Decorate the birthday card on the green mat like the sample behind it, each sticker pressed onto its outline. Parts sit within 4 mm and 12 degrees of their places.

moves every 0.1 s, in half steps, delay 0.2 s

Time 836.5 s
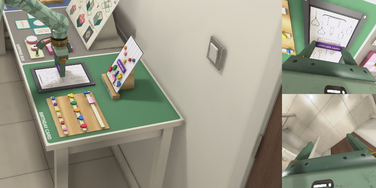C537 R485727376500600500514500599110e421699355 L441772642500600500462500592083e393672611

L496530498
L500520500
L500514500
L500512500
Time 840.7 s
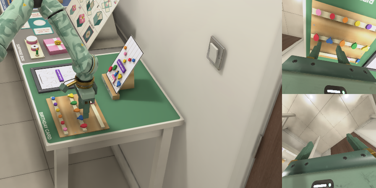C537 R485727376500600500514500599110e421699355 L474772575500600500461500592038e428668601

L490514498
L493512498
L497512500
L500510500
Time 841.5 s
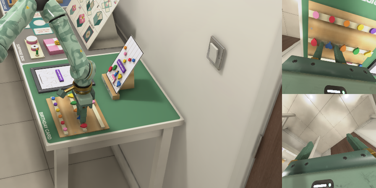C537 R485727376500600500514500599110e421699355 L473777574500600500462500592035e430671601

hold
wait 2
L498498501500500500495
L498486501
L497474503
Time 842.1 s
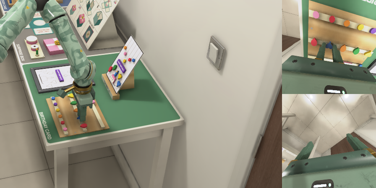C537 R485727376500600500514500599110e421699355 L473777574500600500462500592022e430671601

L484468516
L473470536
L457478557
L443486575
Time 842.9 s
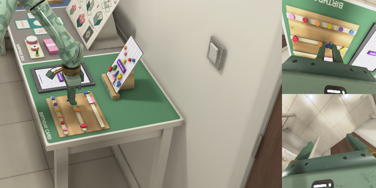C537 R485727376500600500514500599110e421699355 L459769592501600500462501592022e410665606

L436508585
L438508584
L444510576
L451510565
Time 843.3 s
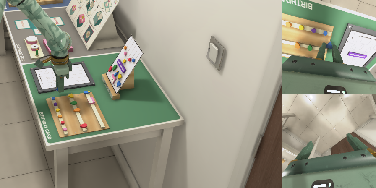C537 R485727376500600500514500599110e421699355 L445771610500600500462500592022e398663606

L462508551
L471506537
L486502520
L495500507
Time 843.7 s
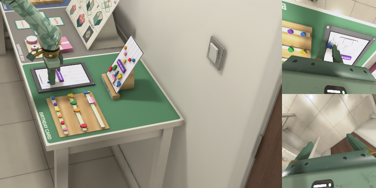C537 R485727376500600500514500599110e421699355 L436773622500600500462500592022e390664607

hold
hold
L500510500
L501518502
L501520502499500498500
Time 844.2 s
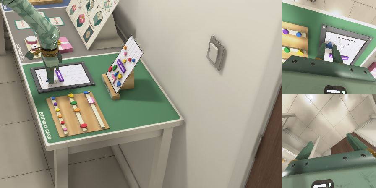C537 R485727376500600500514500599110e421699355 L435773624500600500462500592022e389665607

L500518500
L500516500
L498512501
L498510501
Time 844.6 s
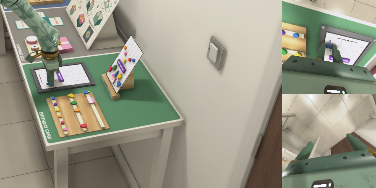C537 R485727376500600500514500599110e421699355 L435777624500600500462500592022e390667609

L498510501
hold
hold
L499508498500500500510
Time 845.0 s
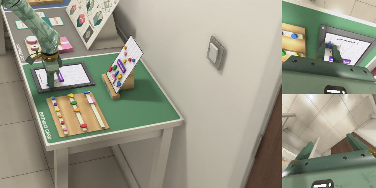C537 R485727376500600500514500599110e421699355 L435779624501600500462500592022e391668609

L497508500500500500506
L500504500
L498490501
L501472502501500502500
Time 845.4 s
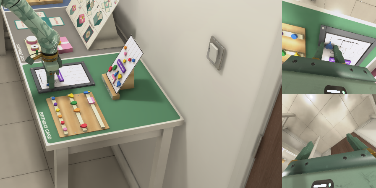C537 R485727376500600500514500599110e421699355 L435779624501600500462501592029e391668609

L515456490
L533454477
L561464461
L582478449
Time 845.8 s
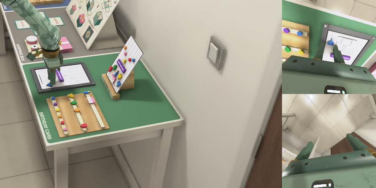C537 R485727376500600500514500599110e422699355 L437773623500600500462500592028e390665608

L585492446
L576502451
L558508464
L541510474
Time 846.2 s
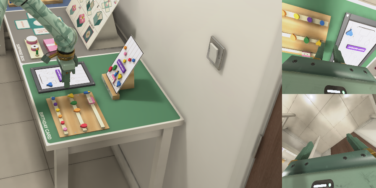C537 R485727376500600499514500599110e421699355 L454769613500600500462499592028e399665607

L522506486
hold
hold
hold
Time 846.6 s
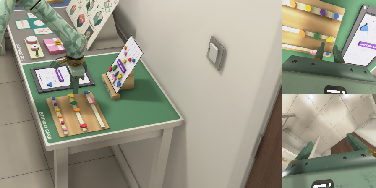C537 R485727376500600500514500599110e421699355 L462770608500600500462500592028e406669609

L492512496500500500506
L488524495
L486528496
L489524496
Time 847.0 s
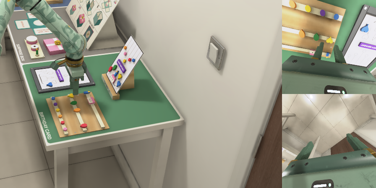C537 R485727376500600500514500599110e421699355 L461772607500600500462500592034e406669609

L495518497
L497512500
hold
hold
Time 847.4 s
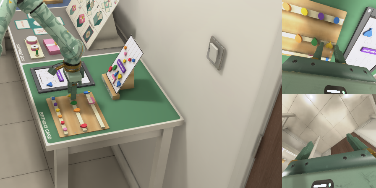C537 R485727376500600500514500599110e421699355 L459777607500600500462500592034e407672610

hold
L500498500500500500484
hold
hold
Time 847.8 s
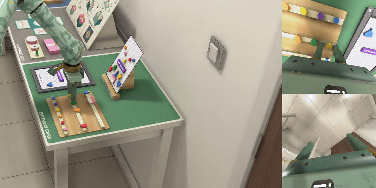C537 R485727376500600500514500599110e421699355 L459777607500600500462500592032e407672610

hold
L499492498499500498495
L499480498
L494470505
L486466517
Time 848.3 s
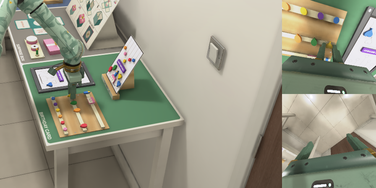C537 R485727376500600500514500599110e421699355 L459777607500600500462500592022e407672610

L472472535
L456482550
L448494562
L445502565501500502500
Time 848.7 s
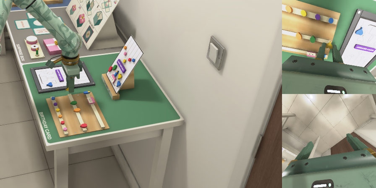C537 R485727376500600500514500599110e421699355 L456771611501600500462501592022e402667608

L448510562
L453512556
L462512545
L472512535
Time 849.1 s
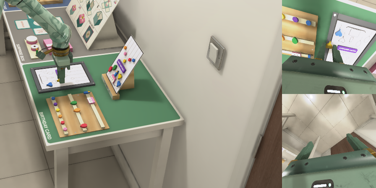C537 R485727376500600500514500599110e421699355 L445771624500600499462501592022e394666608

L481508521
L492504509
hold
L500498500
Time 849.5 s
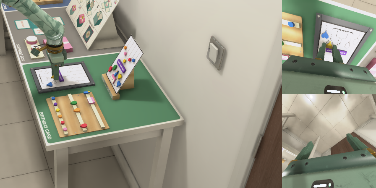C537 R485727376500600500514500599110e421699355 L438773631500600500462500592022e391668609

hold
L500504500
L500514500
L499520498500502500500
L499520498
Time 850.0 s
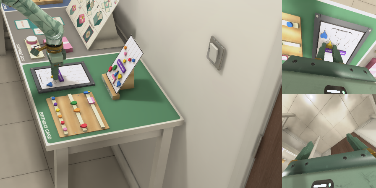C537 R485727376500600500514500599110e421699355 L438774631500600500462500592022e391668609

L500516500
L500514500
L500512500
L497508500
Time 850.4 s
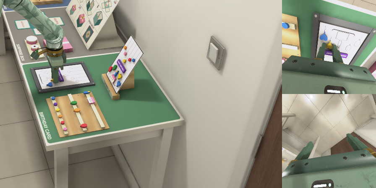C537 R485727376500600500514500599110e421699355 L438778631500600500463500593022e392671611

L497510500
hold
hold
hold
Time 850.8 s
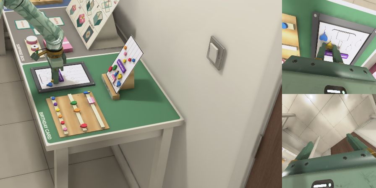C537 R485727376500600500514500599110e421699355 L438779631500600500463500593022e393671611

L497508500500500500510
L497508500500500500506
hold
L500504500
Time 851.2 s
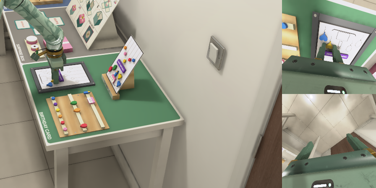C537 R485727376500600500514500599110e421699355 L438779631500600500463500593022e393671611

L500496500
L500478500
L510462497
L524456488
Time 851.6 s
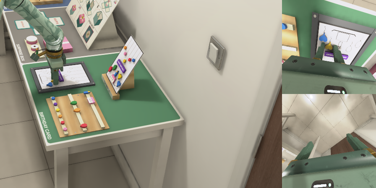C537 R485727376500600500514500599110e421699355 L438779631500600500463500593028e393671611

L546462477
L572472465
L587482458
L593490455
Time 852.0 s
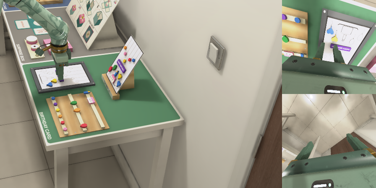C537 R485727376500600500514500599110e421699355 L445770628500600500462500593028e393668609

L587498458
L577506461499498498500
L565508469
L549508477
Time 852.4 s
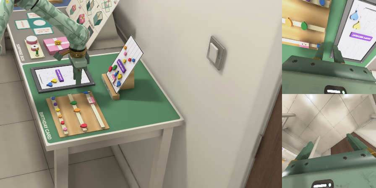C537 R485727376500600499514500599110e421699355 L465769619500600500462500593028e404672611

L530506485
L513502494
hold
hold
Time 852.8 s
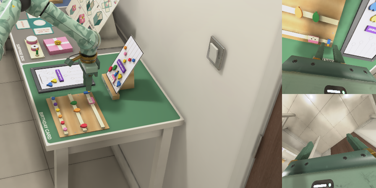C537 R485727376500600500514500599110e421699355 L474771615500600500462500592028e411679612

L495512497500500500492
L489524493
L488528495
L492522496
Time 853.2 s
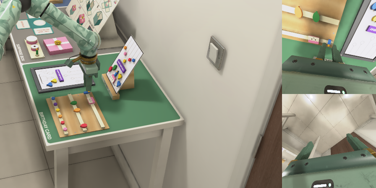C537 R485727376500600500514500599110e421699355 L474772614500600500462500592020e411680612

L496516498
L497512500
hold
hold
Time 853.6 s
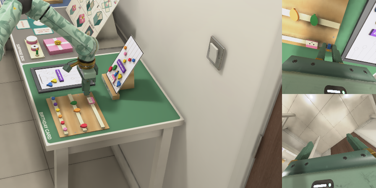C537 R485727376500600500514500599110e421699355 L472777614500600500462500592020e411682613

hold
L500498500500500500487
hold
hold
hold
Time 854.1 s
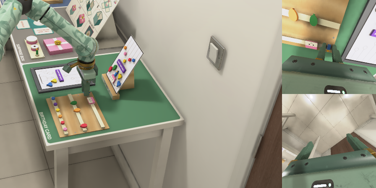C537 R485727376500600500514500599110e421699355 L472777614500600500462500592009e412682613

L498492501500500500497
L498480501
L491470505
L475468514
L454472526
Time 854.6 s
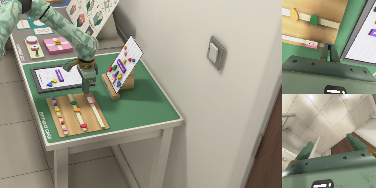C537 R485727376500600500514500599110e421699355 L472775614500600500462500592009e411681613

L433480538
L421490546
L418498549
L416504550
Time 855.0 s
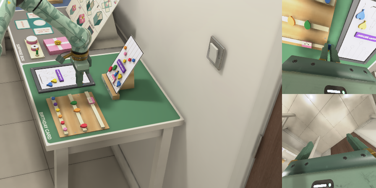C537 R485727376500600500514500599110e421699355 L463770619500600500462500592009e404672611

L418508549
L422510545
L430512541
L443510535
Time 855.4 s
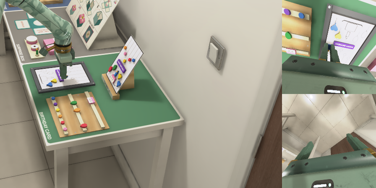C537 R485727376500600500514500599110e421699355 L445771629501600500462501592009e394668609

L455508527
L470506517
hold
hold
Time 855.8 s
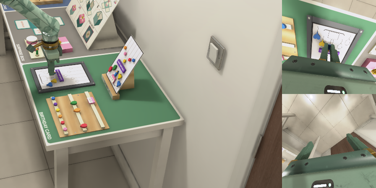C537 R485727376500600500514500599110e421699355 L432773636500600499462501592009e387668609

hold
hold
L500510500
L500518500
